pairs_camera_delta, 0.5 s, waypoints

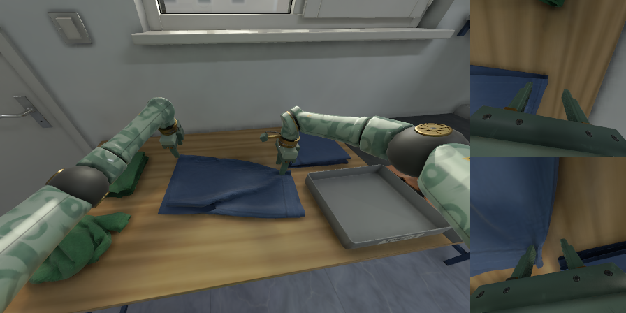R 186 42 644, -1 75 66, -2 -66 75, 50. L -242 -34 678, -2 54 84, -1 -84 54, 58. Base. Head 0 42. Camera 491, 0 -74 -67

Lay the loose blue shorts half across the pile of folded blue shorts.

R: position x=-6 y=-33 z=-19 rotation rx=+3.4 ry=-0.2 rz=+0.3 grip=+10 | L: position x=+4 y=+19 z=-62 rotation rx=-3.6 ry=+0.4 rz=-0.4 grip=+12 | base forward=+0 left=+0 turn_left=+0.0
